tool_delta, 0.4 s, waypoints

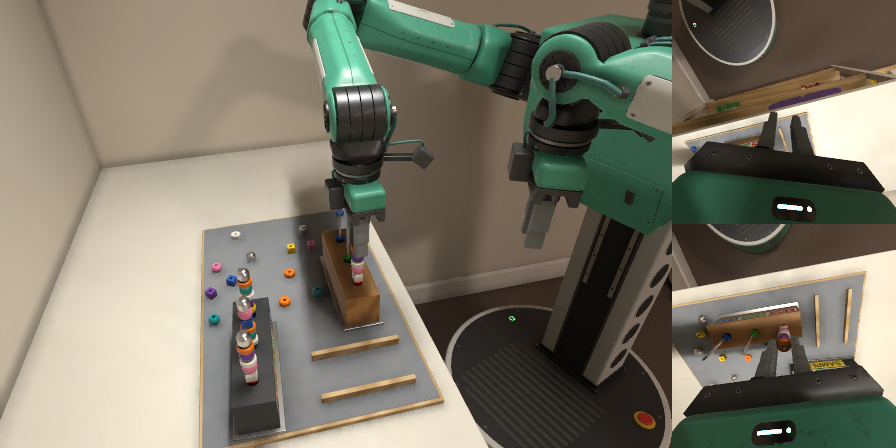R 21 431 563, 0 100 -1, 24 -1 -97, 21. L 238 347 469, -1 100 0, -22 0 -98, 20. Camera 587, -2 57 82, 100 3 0

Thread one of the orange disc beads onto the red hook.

R500500503500500500513 L500500500500500500500
